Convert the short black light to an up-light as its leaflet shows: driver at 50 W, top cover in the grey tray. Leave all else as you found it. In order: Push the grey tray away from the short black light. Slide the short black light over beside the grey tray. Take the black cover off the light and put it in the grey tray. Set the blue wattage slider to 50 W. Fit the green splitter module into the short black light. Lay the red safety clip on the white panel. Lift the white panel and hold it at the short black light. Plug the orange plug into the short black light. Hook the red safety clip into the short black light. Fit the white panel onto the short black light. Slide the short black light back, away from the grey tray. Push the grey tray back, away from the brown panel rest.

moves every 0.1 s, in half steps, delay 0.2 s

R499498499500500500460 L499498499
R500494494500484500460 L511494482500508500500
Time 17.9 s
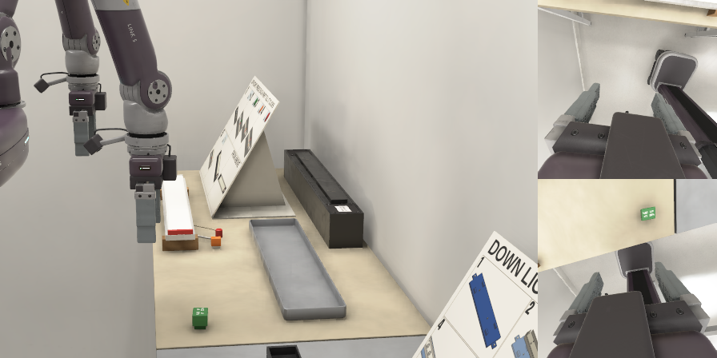C515 R455614583500600500506500400094e431494561 L404607702500600500506500400094e394489669

R505486488500458500460 L532486455500520500500
R507480483500442500460 L551478431500530500500
R507480481500438500460 L563474417500536500500
R507480481500438500484 L566476412500538500500
R507478483500436500500 L568476411499540499500
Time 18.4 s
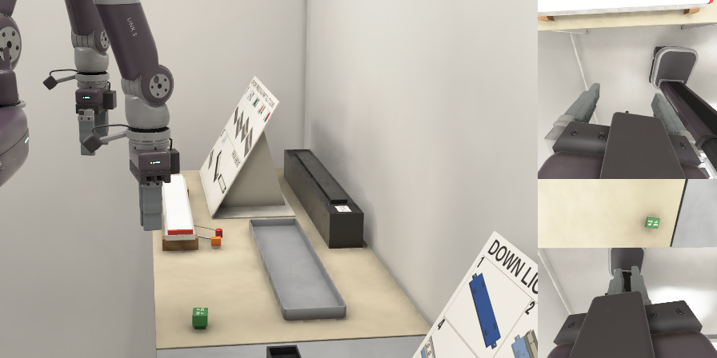C515 R456611581500600500538500408002e430493559 L412604692500600501489501401094e399486663

R505478485500436500500 L568474411499540499500
R505480485500438500500 L566474412497540500500
R505480482500438500500 L566476412497540500500
R505478482500438500500 L568476411497540497500
R507480483500438500500 L568474411497540497500
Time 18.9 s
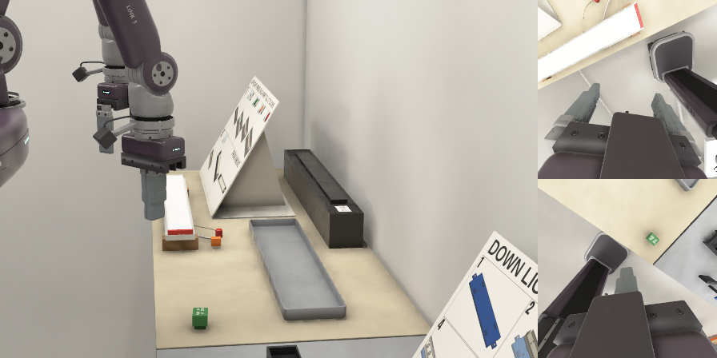C515 R458605576500600501584500446000e430489554 L431598668499600501453501412094e408479646

R507480483500438500500 L568474411497540500500
R505480485500438500500 L568474411497540500500
R505480485500438500500 L568476411496540498500
R505480482499438499500 L565476413496538498500
R505478482499438499500 L562476416497538500500
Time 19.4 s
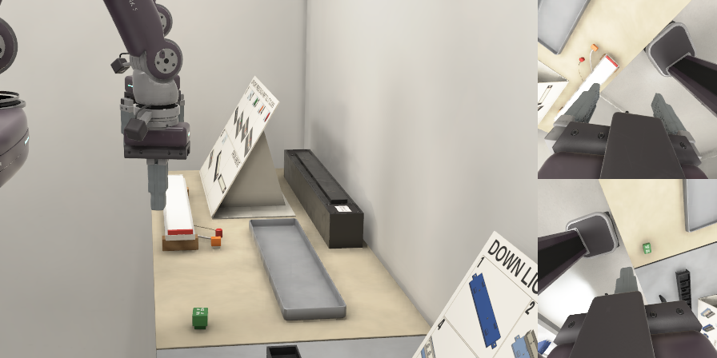C515 R461600572500600501600500503000e429485550 L450591644499600501424500435094e415476631

R504484486500454500500 L552480429499532499500
R500492494500480500500 L537486448499522499500
L523490469496512498500
hold
hold
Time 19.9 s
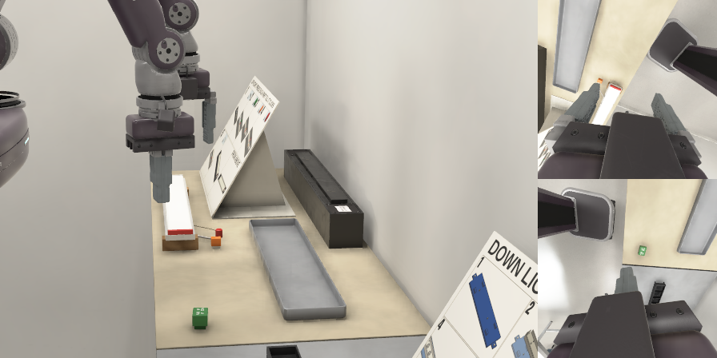C515 R462596569500600500591500541000e427482547 L464587626499600501409500459094e420476620

L497498500500500500500
hold
hold
hold
hold
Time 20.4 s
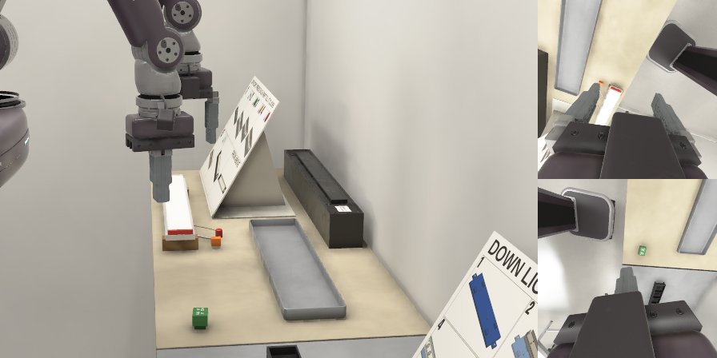C515 R462596570500600500591500540000e427482547 L465586625500600500408500460094e420476620

R496498498 L496496498
hold
R497498497 L497498497
hold
hold
hold
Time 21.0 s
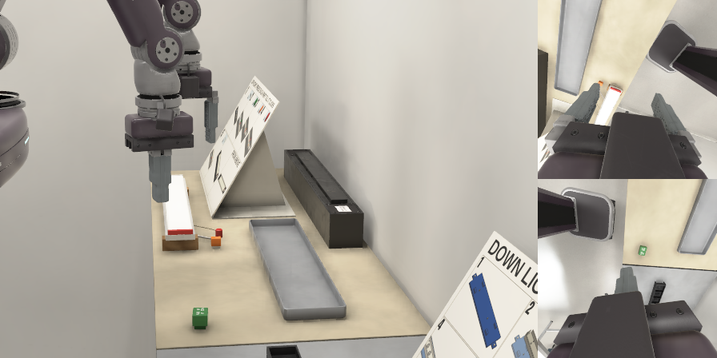C515 R462596569500600500592500540000e427482547 L464586625500600500408500460094e420476620

B502505498
B506513494
B511522491
R502500509499500501500 B514530488
R502500509 B518538484
B521545481
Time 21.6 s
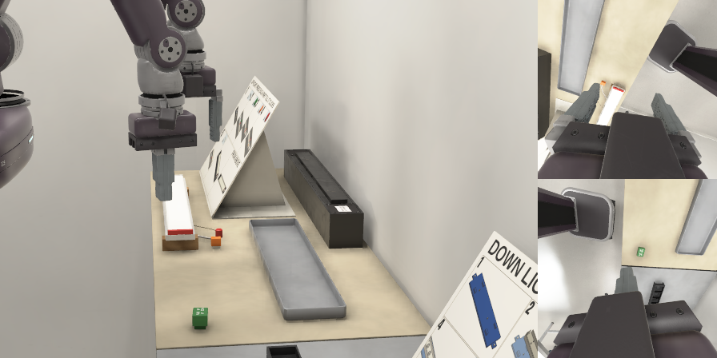C515 R464596572501600501592499539000e429482552 L467586628500600500408500461094e423476625

B524550479
B526554477
B528558475
B529560475
B529561475
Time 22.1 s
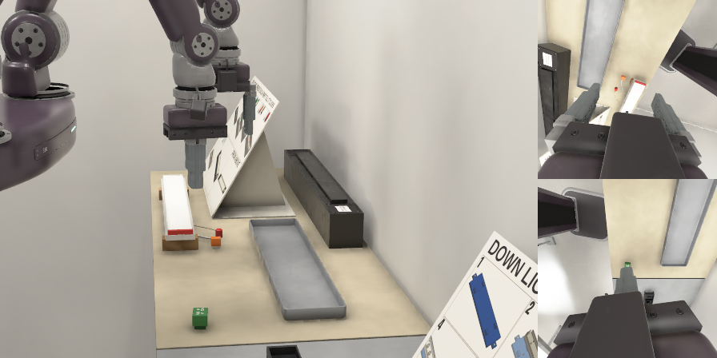C515 R475596592500600500595500532000e439482573 L483586647500600500405500468094e438476646

B529561474
B528558475
B527555477
B525551478
B522547480
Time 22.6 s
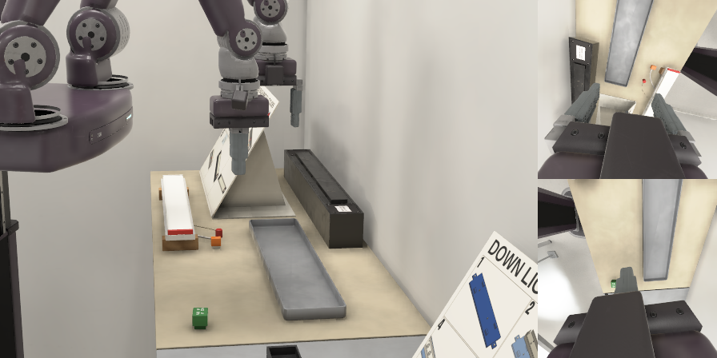C515 R492596615500600500597500522000e454482600 L505586670500600500403500478094e460476673

B519540484
B516533486
B511524489
B507515494
B504507497
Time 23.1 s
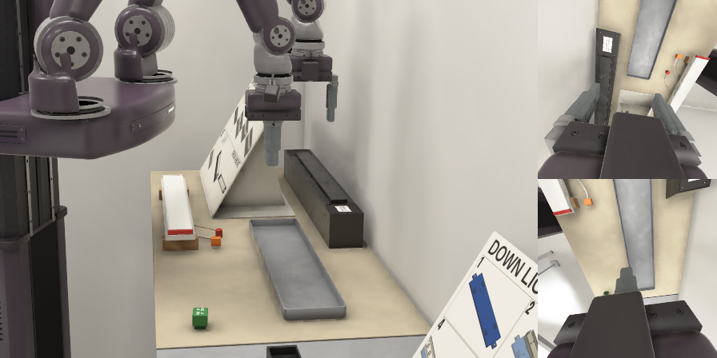C515 R506596631500600500599500516000e466482618 L522586684500600500401500485094e478476690

hold
hold
hold
hold
hold
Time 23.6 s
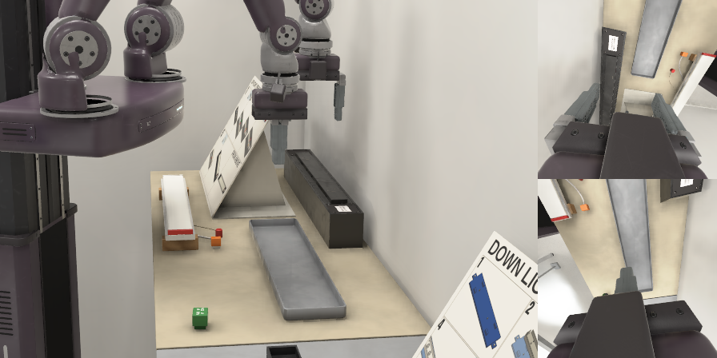C515 R508596633500600500599500514000e468482621 L525586686500600500401500486094e481476693

R497504500 L497504500
R497516497e500518500 L496514498e500518500
R497530497e499532499 L497528497e499534501
R497540500e500542500 L499540499e500542500
R497548500e505546503 L497550500e507546499
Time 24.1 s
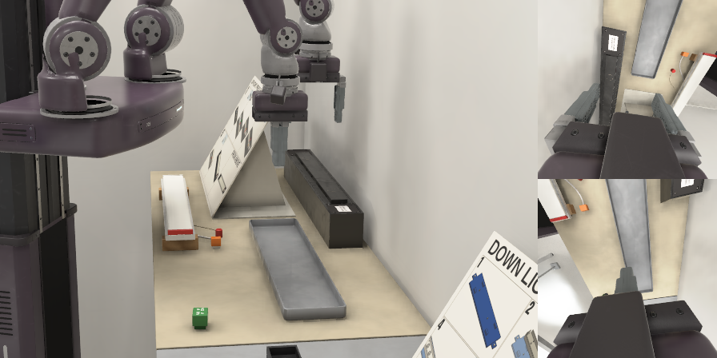C515 R508598633500600500599500514000e469484621 L525588686500600500401500486094e481477693

R497548500e507546502 L497548500e507544499
R499540499e500540500 L499538499e501540499
R499538499e500540500 L497538500e500540500
R497538500e500540500 L497538500e500542500
R497538500e500542500 L499538499e500542500
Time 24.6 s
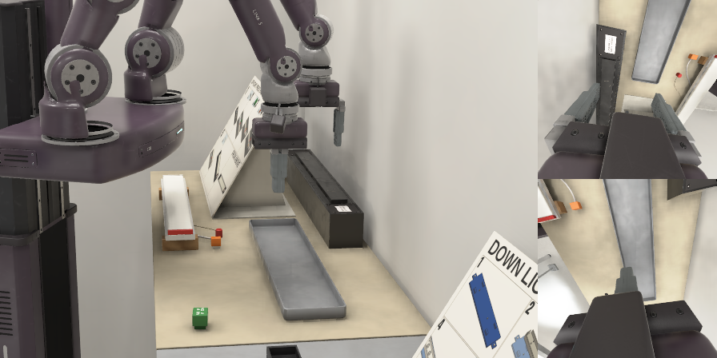C515 R508611633500600500599500514000e470496621 L525601686500600500401500486094e482489693

R497540500e500542500 L499538499e500542500
R497540500e500542500 L497540500e500542500
R499538499e500542500 L497538500e500540500
R499538499e500542500 L497538500e500540500
R497534500e499538499 L497534500e497538500
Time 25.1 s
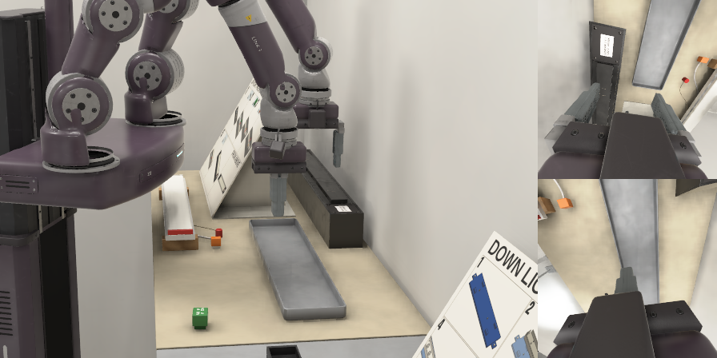C515 R508622633500600500599500514000e470507621 L525612686500600500401500486094e482501693

R497524500e493532498 L499524499e493534501
R497510500 L499510499
hold
hold
R499502499
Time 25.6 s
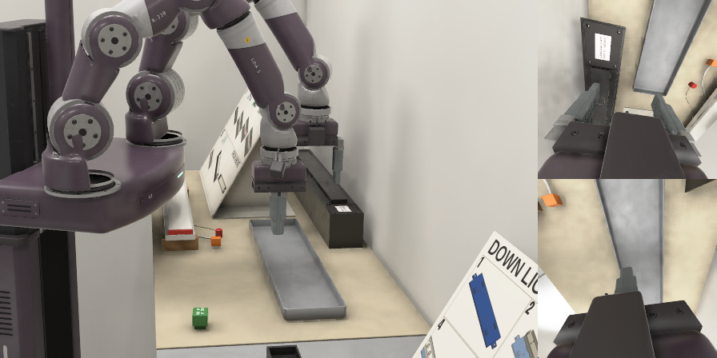C515 R508630633500600500599500514000e468516621 L525620686500600500401500486094e481510693

hold
L500500500
L514510504
L532524506
L535532506
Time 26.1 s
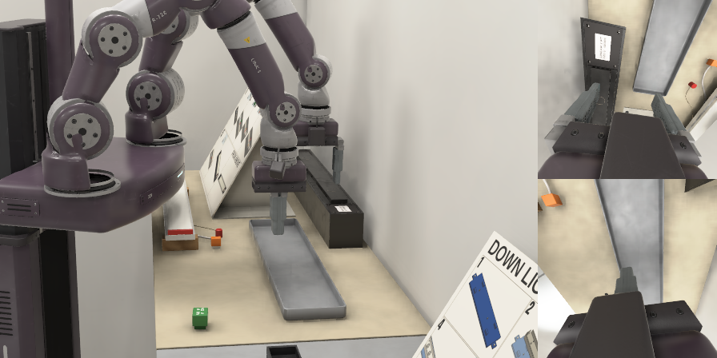C515 R508630633500600500599500514000e469516621 L526620686500600500401500486094e481510693

L525530504
R497514500 L511524501
R496532498 L501520499
R496542498 L499510499
R499544499
